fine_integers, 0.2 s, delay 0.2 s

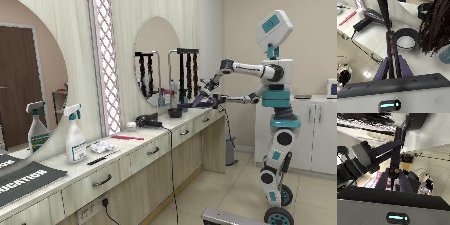R 525 134 974, 17 98 1, 1 0 -100, 34. L 631 212 971, 58 40 -71, 57 -82 0, 36. Base. Camera -15 2031 1332, 42 -88 -21, -91 -42 -5
52472,13434,97433,-15612,1271,-1467,3367,63097,21237,97119,-25883,-8113,-10668,3629,0,0,0

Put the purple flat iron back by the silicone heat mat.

52646,13445,97089,-15548,1418,-1588,0,62879,21069,96591,-26040,-8032,-10561,6943,4,0,0
